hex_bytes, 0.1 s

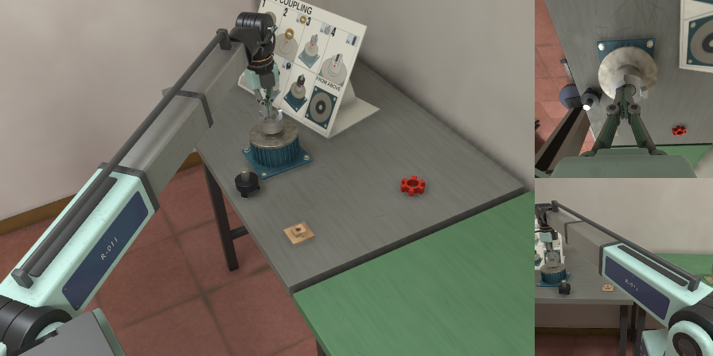R -105 825 1314, 0 100 0, 92 0 39, 0. Base. Camera 975, -8 62 78, 99 13 0

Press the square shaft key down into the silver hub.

7A18507BB800800800FFF800800800
